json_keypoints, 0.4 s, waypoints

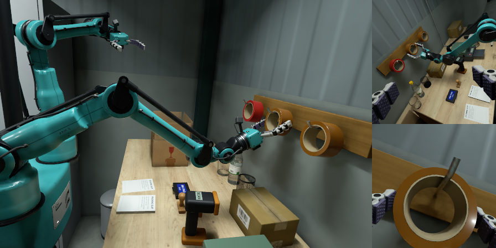R 933 -100 400, 87 7 49, -1 -99 16, 116. L 353 308 643, 57 -74 -36, -82 -54 -19, 116. Camera 412 -782 559, 21 95 -25, 98 -19 8
{"right": {"points": [829.0, -107.9, 341.3, 933.7, -32.6, 389.8, 932.4, -166.7, 411.0]}, "left": {"points": [284.8, 396.7, 685.9, 296.9, 271.0, 630.4, 408.7, 344.2, 655.8]}}

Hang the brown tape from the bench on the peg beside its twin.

{"right": {"points": [743.3, -107.5, 330.0, 848.2, -32.2, 378.3, 846.8, -166.3, 399.6]}, "left": {"points": [283.5, 396.7, 686.2, 295.7, 271.1, 630.7, 407.5, 344.3, 656.3]}}
